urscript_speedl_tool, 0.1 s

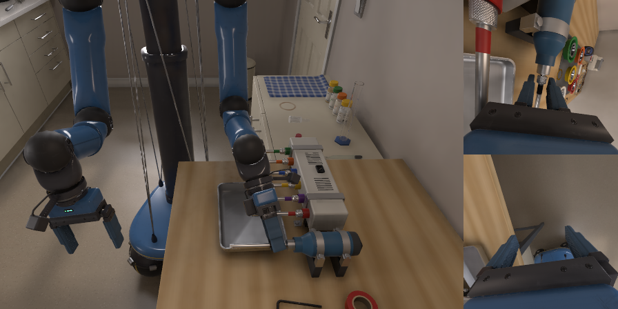R -285 564 400, 18 97 -18, -98 18 -2, 94. L 109 587 415, 29 65 -71, 2 -74 -67, 27. Camera 1520, 1 62 78, 100 -1 0

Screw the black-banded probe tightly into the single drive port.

speedl(in_tool([0.000, 0.000, 0.000, 0.00, 0.00, 0.00]), a=5) # right
rq_move(0) # right
speedl(in_tool([-0.001, 0.005, 0.007, 0.16, 0.00, 0.05]), a=5) # left
rq_move(255) # left
